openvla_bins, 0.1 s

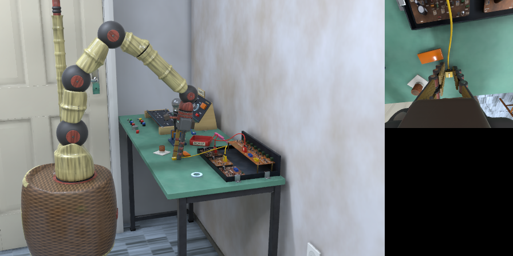R -62 119 2072, -16 96 24, 21 27 -94, 21. Base. Camera 707, 0 -96 -27

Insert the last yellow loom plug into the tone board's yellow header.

129 125 126 131 127 123 0 128 128 128
